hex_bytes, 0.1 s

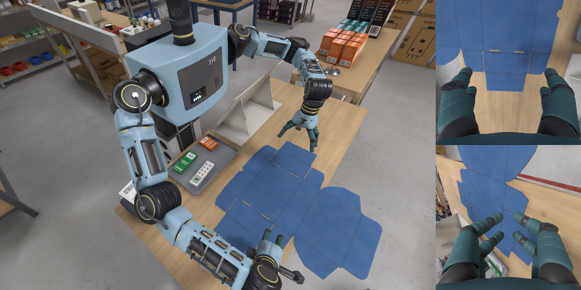R 122 676 195, 29 75 60, -33 66 -67, 15, tips 19 -16 131, 19 15 131, -19 15 131, -19 -16 131. L 281 607 561, -9 99 -7, -79 -3 61, 112, tips 19 66 131, 19 -66 131, -19 -66 131, -19 66 131. Base. Camera 1566, -4 74 67, 100 6 0

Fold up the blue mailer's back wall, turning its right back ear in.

800800800800800800DF08008008008008008008008008008008008009667B586788F74BAC7000800800800800800800800800800800800800800800800
